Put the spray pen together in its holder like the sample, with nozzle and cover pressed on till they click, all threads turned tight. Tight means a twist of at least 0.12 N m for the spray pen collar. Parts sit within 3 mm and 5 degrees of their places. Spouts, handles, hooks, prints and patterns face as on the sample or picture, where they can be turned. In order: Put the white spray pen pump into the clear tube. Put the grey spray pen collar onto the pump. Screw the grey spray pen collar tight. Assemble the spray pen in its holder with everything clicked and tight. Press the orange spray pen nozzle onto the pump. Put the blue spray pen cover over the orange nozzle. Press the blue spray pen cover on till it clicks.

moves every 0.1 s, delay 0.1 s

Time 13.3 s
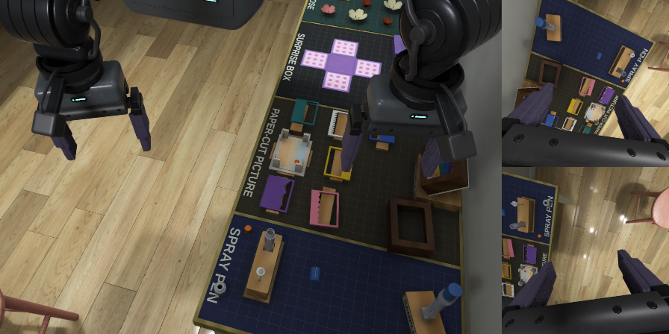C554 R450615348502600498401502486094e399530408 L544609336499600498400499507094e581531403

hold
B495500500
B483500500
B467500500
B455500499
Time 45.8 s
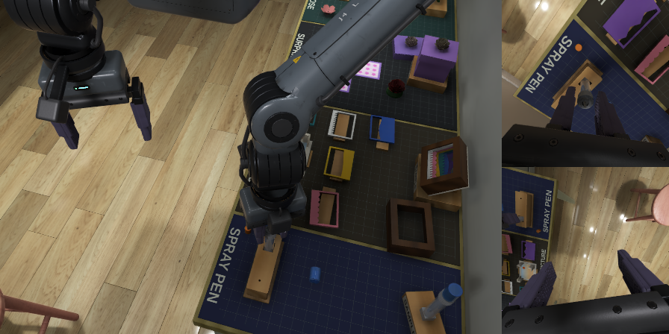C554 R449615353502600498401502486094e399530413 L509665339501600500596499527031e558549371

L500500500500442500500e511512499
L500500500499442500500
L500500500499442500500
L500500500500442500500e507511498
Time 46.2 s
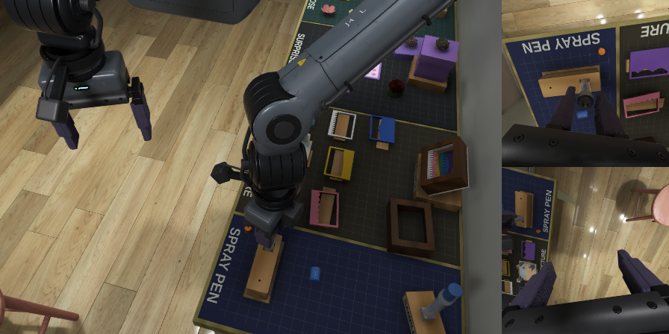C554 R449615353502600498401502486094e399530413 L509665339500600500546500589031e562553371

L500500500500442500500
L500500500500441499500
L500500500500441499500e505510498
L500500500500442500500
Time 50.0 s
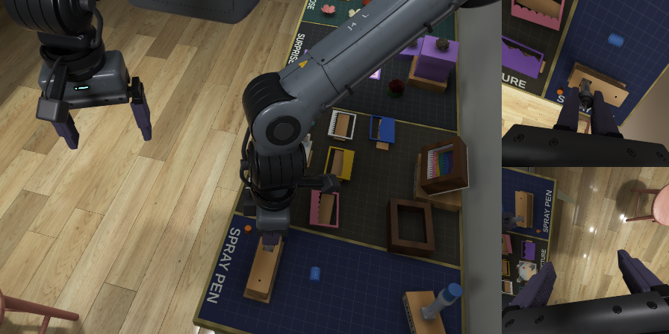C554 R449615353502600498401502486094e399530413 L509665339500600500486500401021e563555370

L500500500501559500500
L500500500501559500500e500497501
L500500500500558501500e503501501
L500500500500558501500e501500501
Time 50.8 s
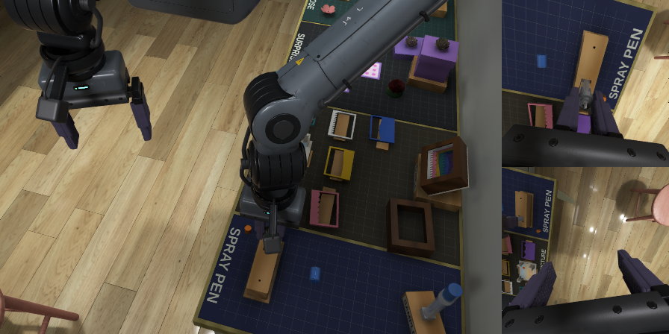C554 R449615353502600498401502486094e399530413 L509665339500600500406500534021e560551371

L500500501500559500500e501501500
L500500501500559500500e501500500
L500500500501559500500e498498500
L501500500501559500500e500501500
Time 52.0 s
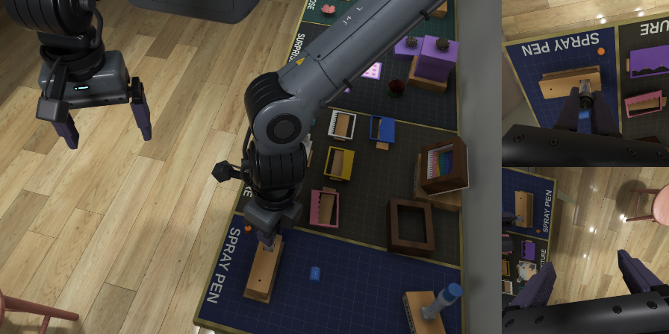C554 R449615353502600498401502486094e399530413 L509665339500600500558500581021e560551371

hold
hold
hold
hold
hold
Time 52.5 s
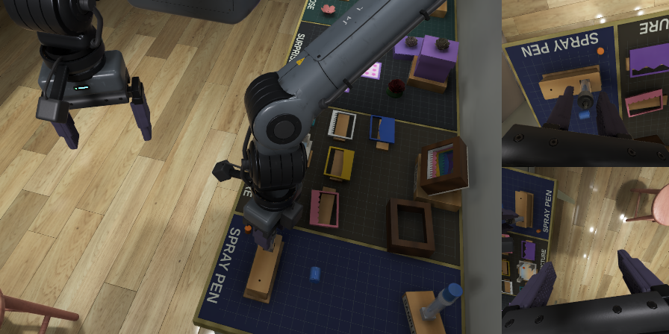C554 R449615353502600498401502486094e399530413 L509665339500600500560500580036e560551371

hold
hold
L500493500499497500500
L499485501498492500490
L497481503496484502500
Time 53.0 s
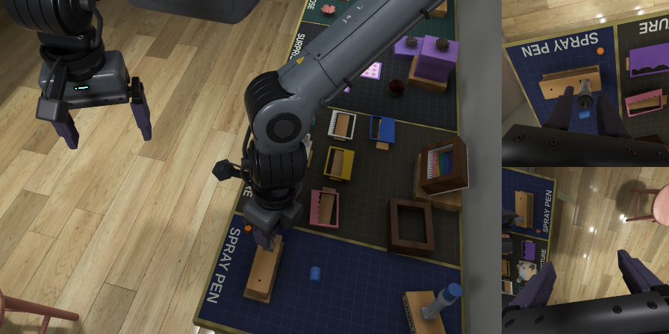C554 R449615353502600498401502486094e399530413 L509664339500600499559501581036e560550371

L496482504494477503500
L495484507494474503500e515498509
L492487509493473504500
L491494511493473505500
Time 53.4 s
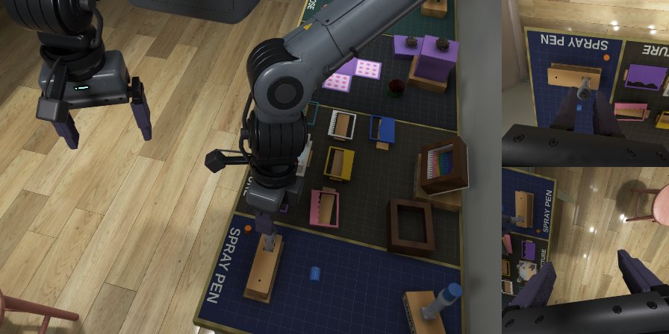C554 R449615353502600498401502486094e399530413 L507656341497600491531509595026e566548376

L491500512494473506500
L491506512494472508500
L491511511494472509500
L492514509494472509500
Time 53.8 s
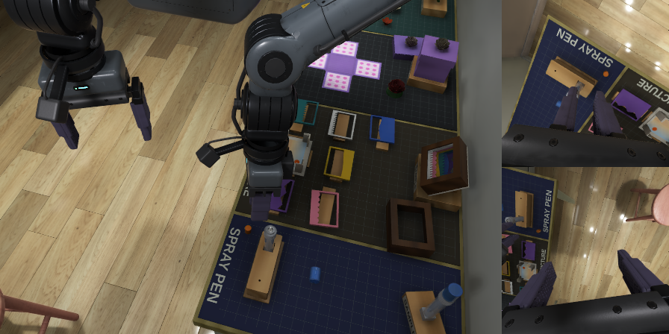C554 R449615353502600498401502486094e399530413 L503656346494598479488520597026e568549376

L493516507494472510500e497513491
L495518505494472512500e499516491
L496519504495471513500e497517490
L497519503495472513500e496517489
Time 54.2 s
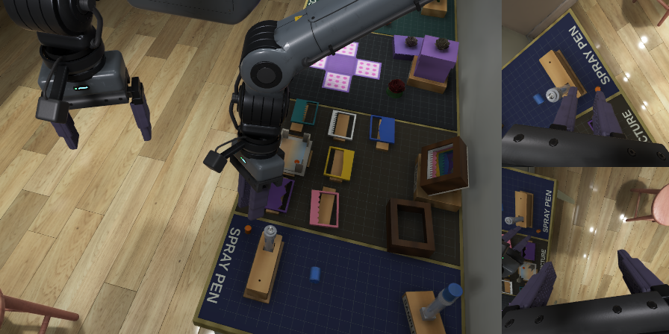C554 R449615353502600498401502486094e399530413 L500662349491595469451523584026e567554373

L497519502495473514500e494520489
L498520501495473515500
L498520500496474515500
L499517500497480513500
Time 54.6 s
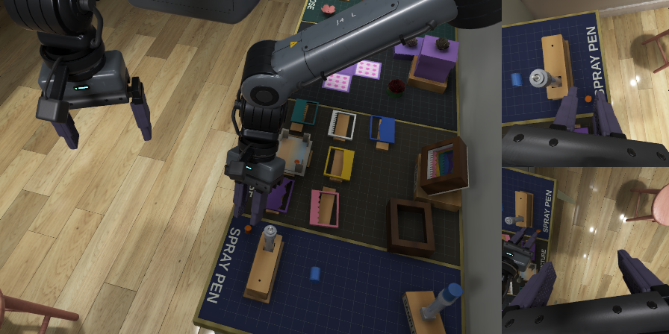C554 R449615353502600498401502486094e399530413 L499670350488589457417514553026e565563368

L499514500497486509500
L501508500499492505500
hold
hold
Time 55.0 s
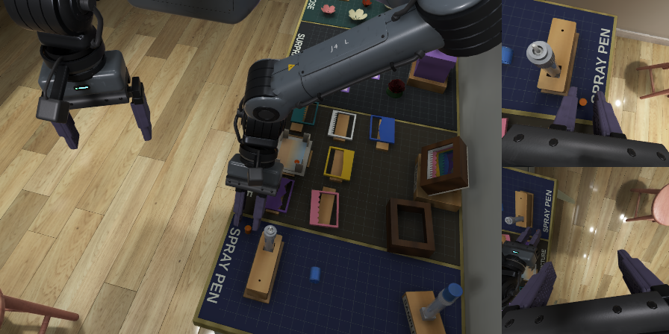C554 R449615353502600498401502486094e399530413 L498677350486585449404501528026e564569365

hold
L499505500e492497497
L500510500e487496495
L500512500e486497495
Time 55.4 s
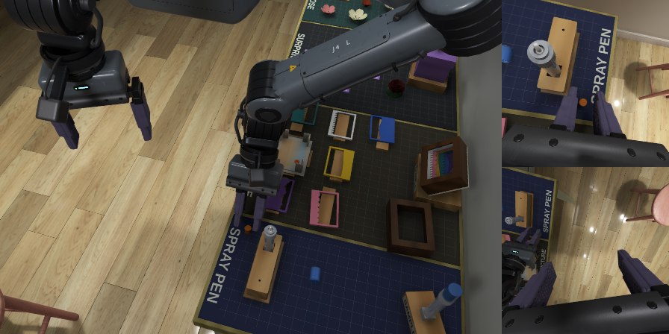C554 R449615353502600498401502486094e399530413 L498678350486585449404500527026e563569365

L501513500e486498495
L501511500e486499495
L500507500e491498497
Le496499499
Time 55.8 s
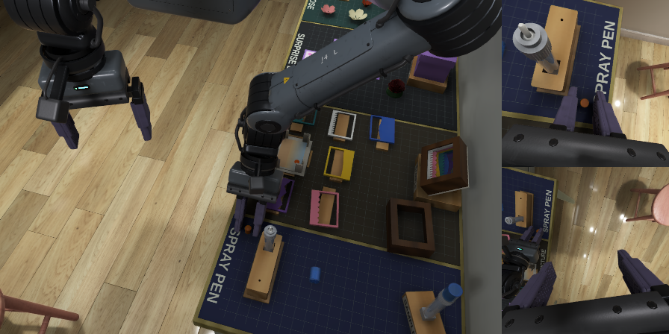C554 R449615353502600498401502486094e399530413 L498684350486585449404500527026e557567363

hold
hold
L500500500499500500474
hold
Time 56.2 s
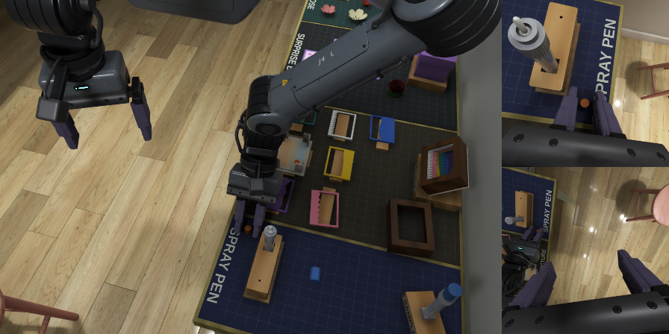C554 R449615353502600498401502486094e399530413 L498684350486585449404500527026e556567363

hold
hold
hold
hold
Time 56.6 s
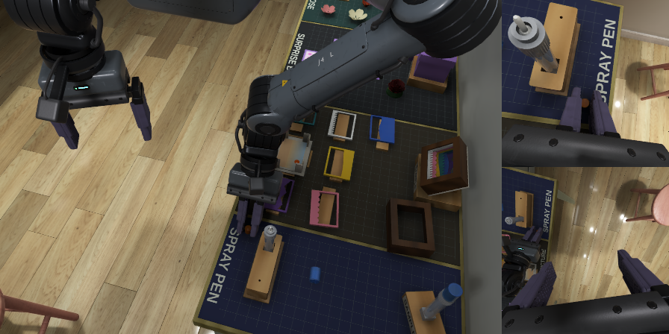C554 R449615353502600498401502486094e399530413 L498684350486585449404500527013e556567362

hold
hold
L500490500500501500500
L501478499500502500500
L503466496501504500500
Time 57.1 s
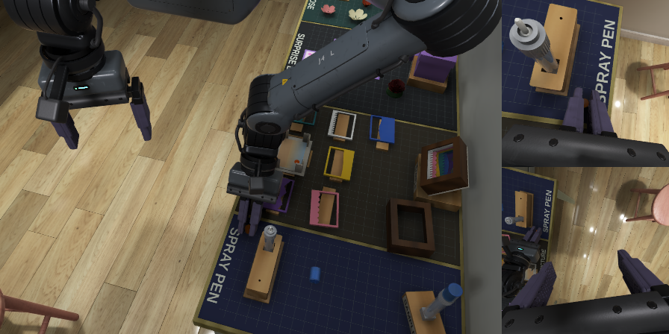C554 R449615353502600498401502486094e399530413 L498683350485585449404500527012e556566363

L504459493501506500500
L507457490500507499500
L510460487500507500500
L514466481500507500500
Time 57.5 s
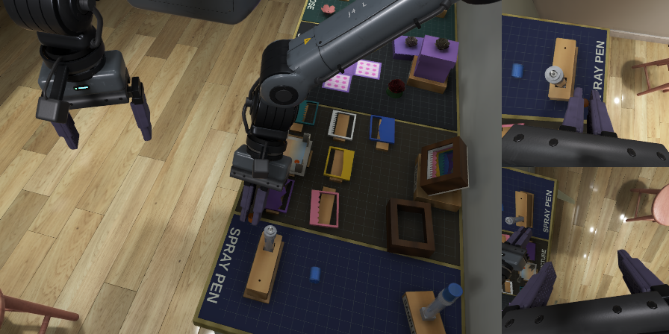C554 R449615353502600498401502486094e399530413 L500666347481585450406500535012e568554374

L516473479499507500500
L513485482499505500500
L509495487500503500500
L505499492
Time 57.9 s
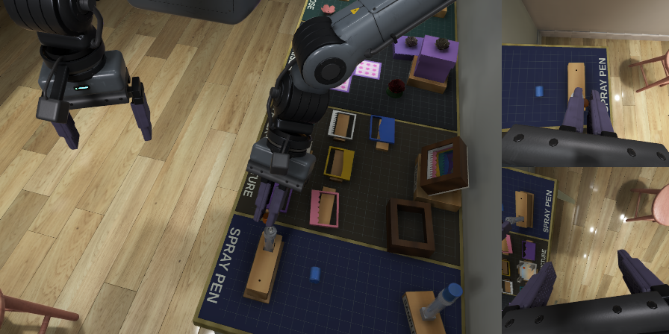C554 R449615353502600498401502486094e399530413 L507654339476585452410500544012e584554387

hold
hold
hold
L500501500
L500502500
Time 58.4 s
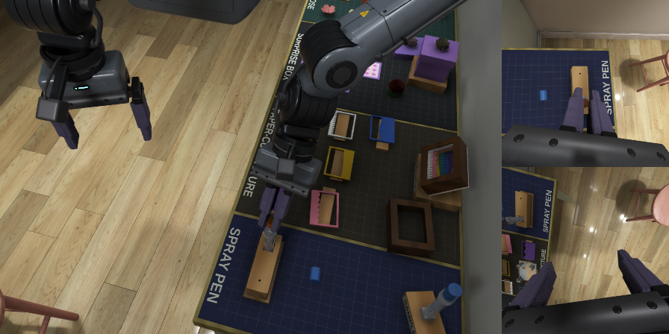C554 R449615353502600498401502486094e399530413 L508654337476585452411500545012e586555388

L500504500
L500504500
L500503499
L500503500
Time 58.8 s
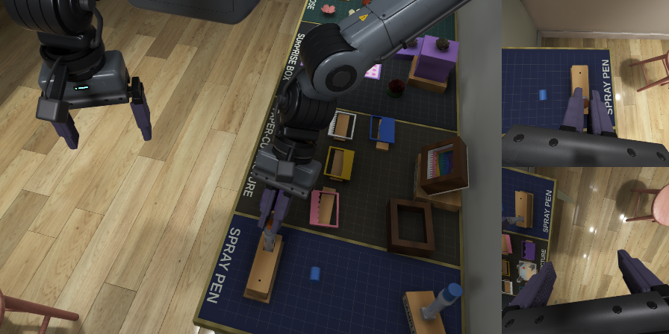C554 R449615353502600498401502486094e399530413 L508655337476585452411500545012e585555388

L500505501
L501507502501500500500
L502510503502500499500
L502513503
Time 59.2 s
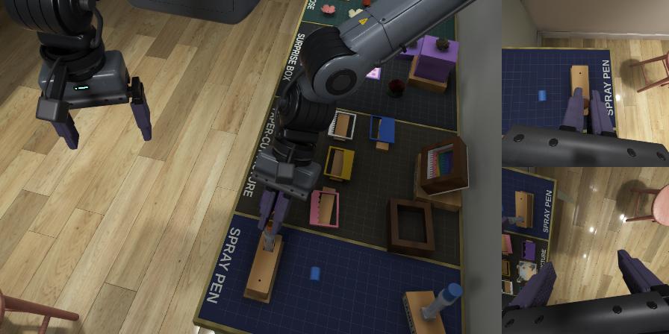C554 R449615353502600498401502486094e399530413 L508656337476584452411500545012e585556387

L503516504503500498500
L503517505
L503517505
L503516504
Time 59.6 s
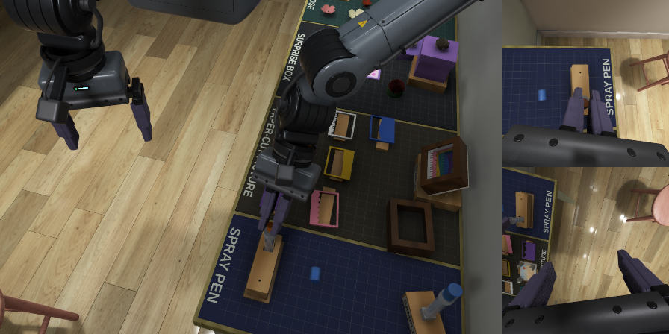C554 R450615352502600498401502486094e399530413 L508657337476585453411500545012e585556386

hold
hold
L502510503501499499500
L501506501500499500514
L500503500
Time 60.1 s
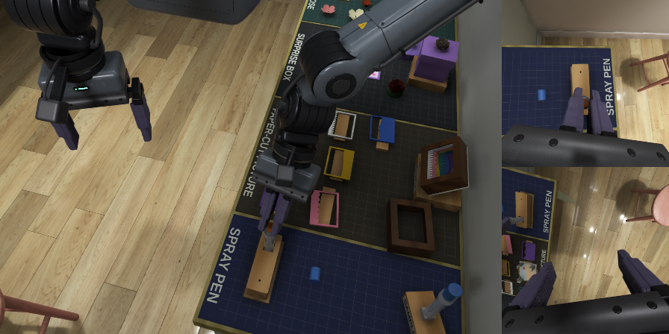C554 R449615352502600498401502486094e399530413 L508657337476584452411500545012e585556386

L500501500
hold
hold
hold
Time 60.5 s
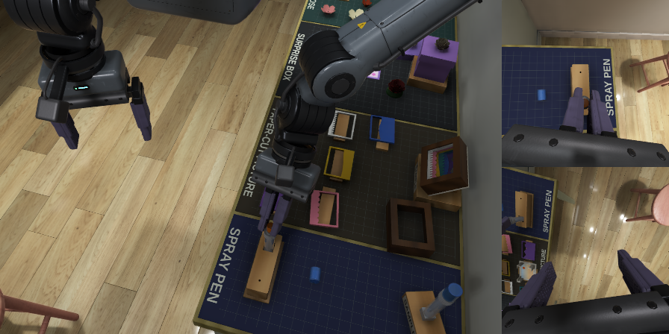C554 R449615353502600498401502486094e399530413 L508657337476584452411500545012e585556386

hold
hold
hold
hold
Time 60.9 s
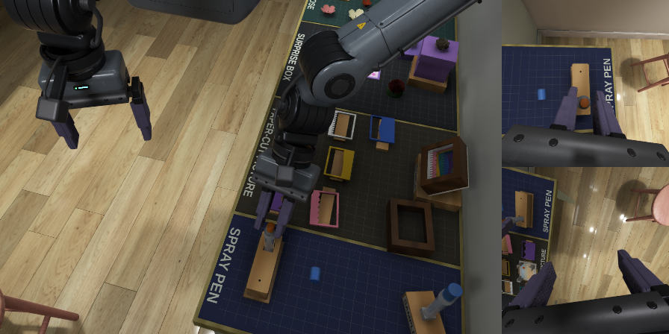C554 R449615353502600498401502486094e399530413 L508658337476585452411500545026e585556386

L501490499501500500500
L503481498504499499508
L508479496508498498500
L513482493512497497500
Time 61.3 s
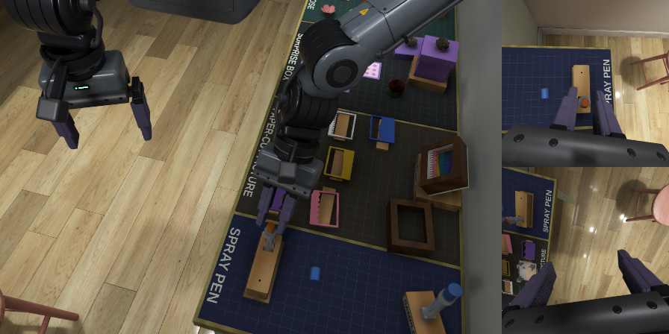C554 R449615353502600498401502486094e399530413 L509652337478587456410499544026e585553388

L519492490514496496500
L522504488515496496500
L521515489515496495500
L520521490515495495500
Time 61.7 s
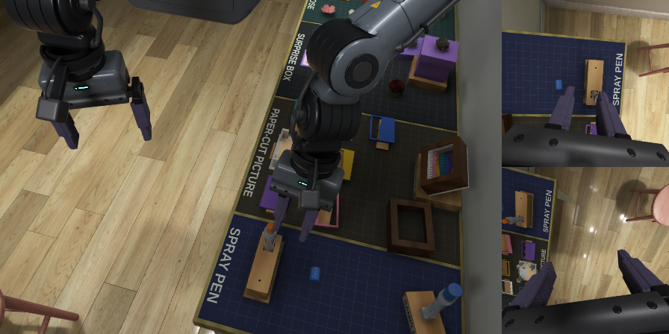C554 R449615353502600498401502486094e399530413 L517651332485596475408495538034e582549389

L518524491515495495500e480505478
L516525493514495494500e478508476
L514527494514495494500
L513528495515496494500
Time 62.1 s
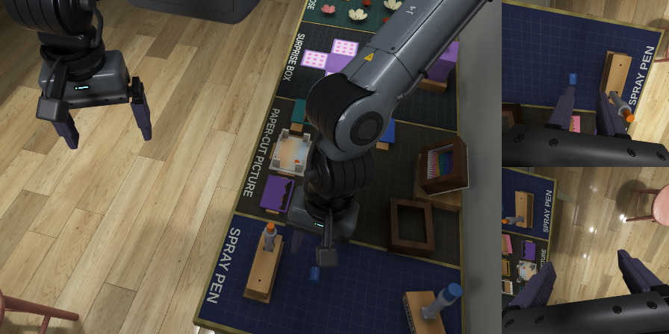C554 R449615353502600498401502486094e399530413 L525662329494600496405495530034e574551379

L511529497514496493500
L509529498513495493500
L506525499510496495500
L503519500507498497500
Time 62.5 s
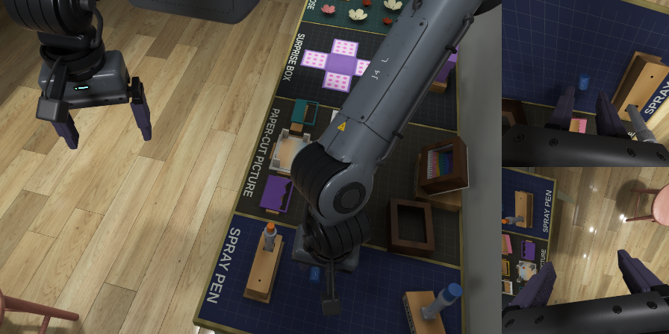C554 R449615353502600498401502486094e399530413 L530674328503598518403499522034e560557368

L502510500
L501503500
hold
hold
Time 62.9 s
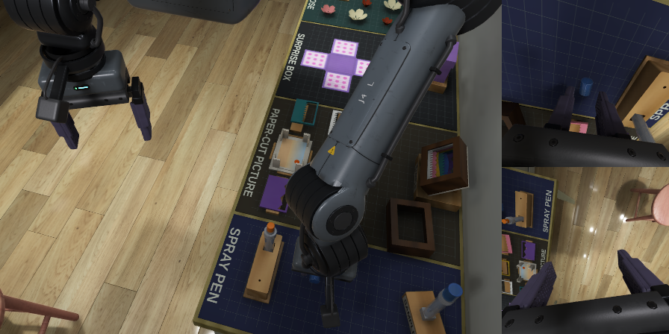C554 R449615353502600498401502486094e399530413 L530678328505597522402500521034e555561364

L499506500
L500511500
L500515500
L500516500500499499500
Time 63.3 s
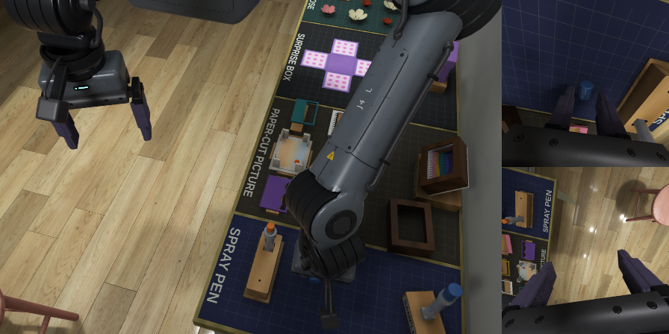C554 R449615353502600498401502486094e399530413 L530681328505597522402500521034e555562364

L500512500
L500507499500500500500
L500503499
hold
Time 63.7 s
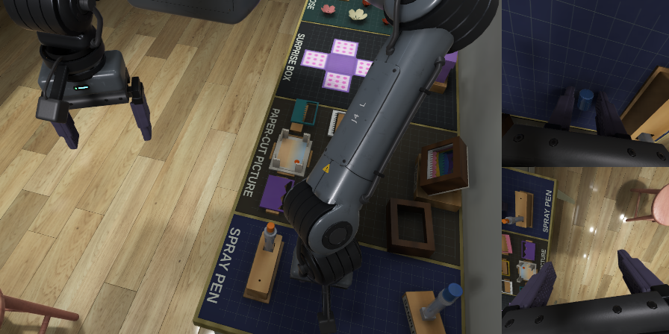C554 R449615353502600498401502486094e399530413 L530686327505597522402500521034e553566362

L500501501500500500466
hold
L500500500
hold
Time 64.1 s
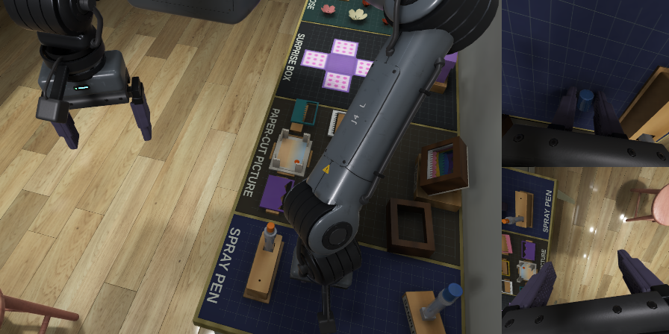C554 R449615353502600498401502486094e399530413 L530686328505597522402500521021e553566362

hold
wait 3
L500493500
L500485500499501501500
L502475501495502502500
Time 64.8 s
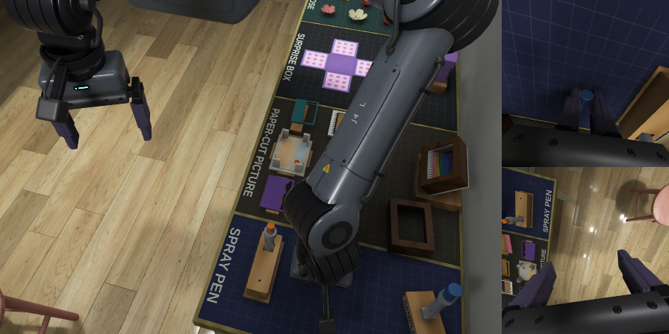C554 R449615353502600498401502486094e399530413 L530685328505597522402500521019e554565362

L504466502491504504500
L505460503487507507500
L505459503483509508500e551479540
L505462504481509508500
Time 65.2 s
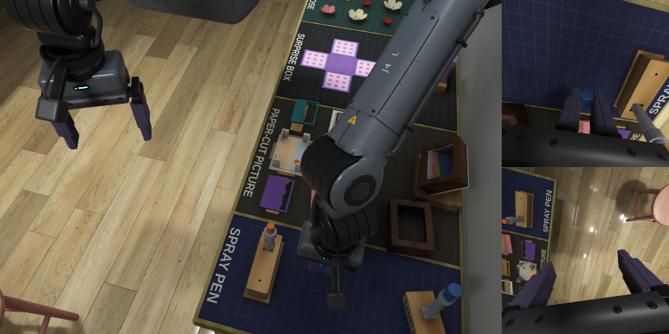C554 R449615353502600498401502486094e399530413 L532671328500600509404497527019e566555372

L505467504481509507500
L505471504481509506500
L505473504481508506500
L503479503485507505500
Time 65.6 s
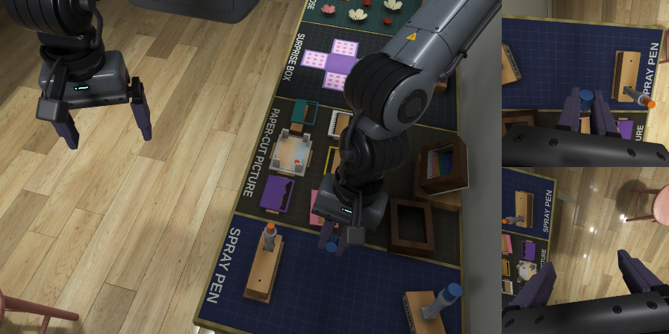C554 R449615353502600498401502486094e399530413 L534655330488597480409497542019e588553392

L501485502490505503500
L500492500495502502500
hold
L501500499500500500500
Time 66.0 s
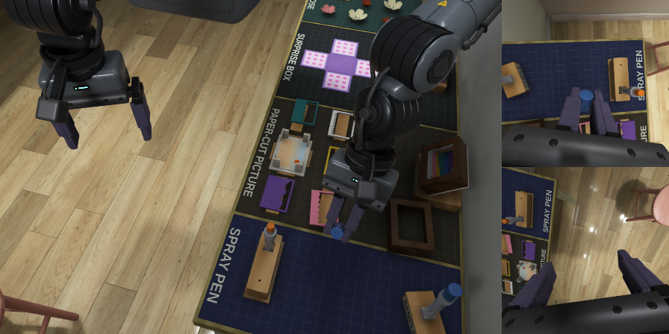C554 R449615353502600498401502486094e399530413 L534648331480592465413500549019e599561404

hold
L500500500 B500499500
B500490500
B500476500
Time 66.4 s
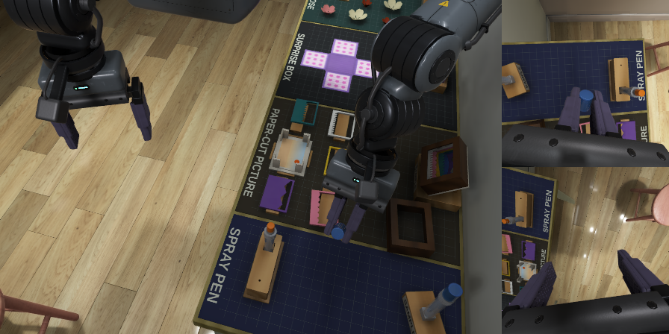C554 R449615353502600498401502486094e399530413 L535648331480592465413500549019e599561404

B500461500
B500453500
B500455500
B500465500
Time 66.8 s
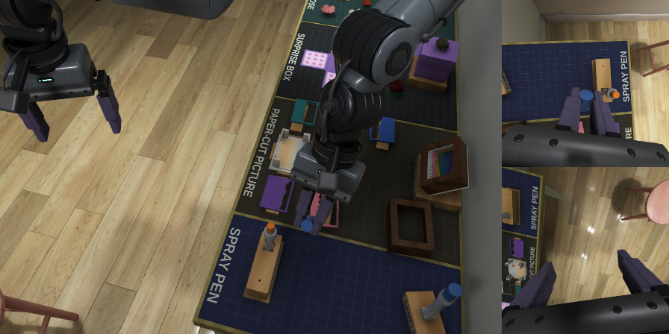C554 R435615357502600498401502486094e384530417 L520648335480592465413500549019e585561408

B500480500
hold
hold
hold
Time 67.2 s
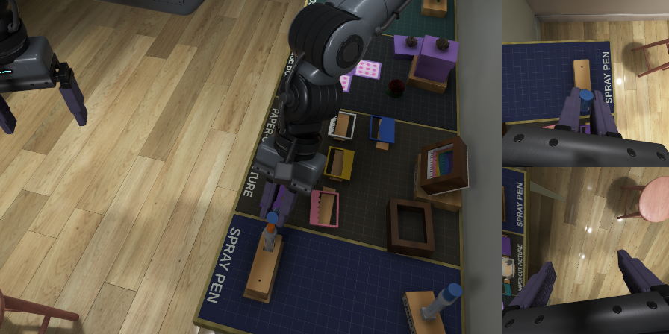C554 R424615360502600498401502486094e374530420 L510649338480592465413500549019e575561411

hold
hold
hold
L501500500496502503500
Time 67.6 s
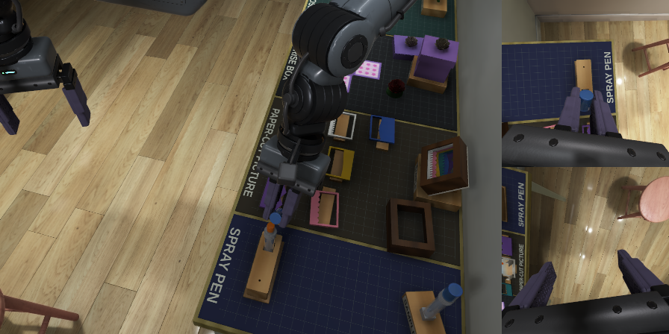C554 R425615360502600498401502486094e375530419 L511648338480592465413500549019e575561411

L500500500493504507500e519530521
L498501501492505508500e515520523
L497501500492505508500
L497501500492505508500
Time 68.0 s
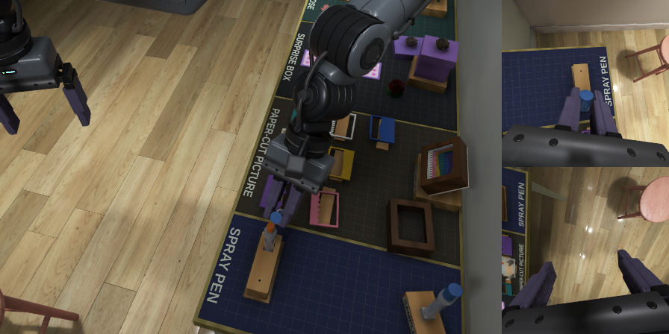C554 R425615360502600498401502486094e375530419 L510648338471586459415497553019e581569418

L499500501491505508500
L499501501489506511500
L498502501485507514500
L498502500482508515500
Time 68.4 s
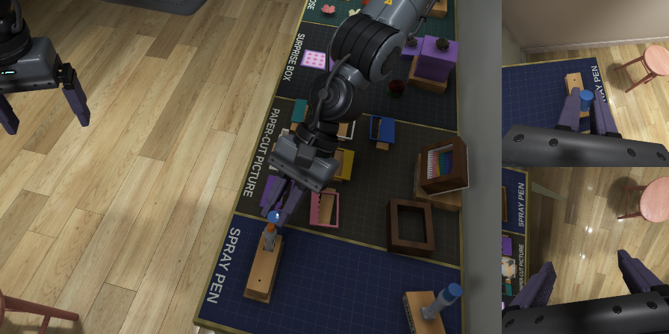C554 R425615360502600498401502486094e375530419 L509649338456575450421494561019e582564426

L498503501481508516500
L498504500481508516500
L498504501480507516500
L498504501483506513500
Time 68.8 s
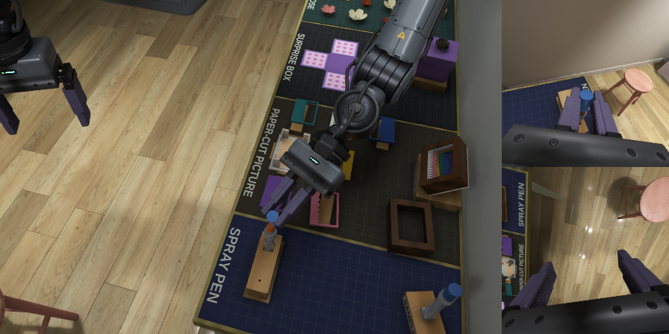C554 R425615360502600498401502486094e375530419 L508650338435547440430495571019e584567429

L499504501487504510500
L499503501492502506500
L499501501
hold
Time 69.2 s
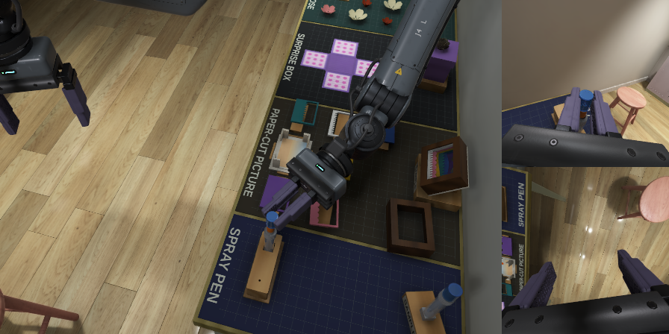C554 R425615360502600498401502486094e375530419 L508651339426523437435500576019e585577425

hold
L500502499
L500505499500500501500
L499508500
